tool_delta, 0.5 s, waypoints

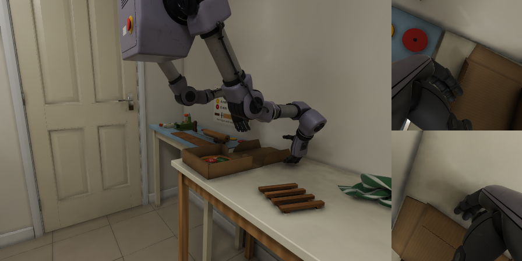R 441 292 973, -28 31 91, 29 93 -23, 90, tips 15 -6 124, 25 99 125, 5 99 125, -15 99 122, -39 97 106. L 291 231 1186, 24 54 -81, -30 -75 -59, 37, tips 15 -20 124, 23 -72 125, 5 -72 125, -13 -73 121, -34 -73 110. Base. Camera 370, 0 22 98, 100 -2 0

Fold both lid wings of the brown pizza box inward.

R500500500500500500499t500500500i500500500m500500500r500500500l500500500 L493496512499461571498t500499500i500500500m500500500r500500500l500500500 B500500500
